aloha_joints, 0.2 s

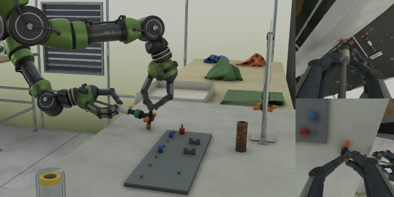R joints -19 15 79 -7 -69 -153, 551 -49 83, -23 11 -97, -97 9 24, 2, tips 0 -10 144, 12 9 146, -12 8 146. L joints -46 -13 62 -135 -71 15, 433 13 62, 84 -51 -18, 48 56 67, 10, tips 0 17 145, 12 -14 146, -12 -6 145. Torso joints 820. Base. Camera 454 -1258 380, 6 97 -22, 100 -6 1
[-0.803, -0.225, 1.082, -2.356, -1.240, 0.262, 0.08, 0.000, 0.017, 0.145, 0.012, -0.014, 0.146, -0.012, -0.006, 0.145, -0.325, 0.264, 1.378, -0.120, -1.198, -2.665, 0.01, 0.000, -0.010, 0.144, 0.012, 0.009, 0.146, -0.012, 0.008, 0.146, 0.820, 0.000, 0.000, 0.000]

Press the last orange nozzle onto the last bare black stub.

[-0.801, -0.225, 1.084, -2.357, -1.237, 0.261, 0.00, 0.000, -0.017, 0.125, 0.012, 0.021, 0.124, -0.012, 0.009, 0.138, -0.356, 0.297, 1.302, -0.321, -1.319, -2.219, 0.00, 0.000, 0.000, 0.140, 0.012, -0.001, 0.142, -0.012, -0.001, 0.142, 0.819, 0.000, 0.000, 0.000]
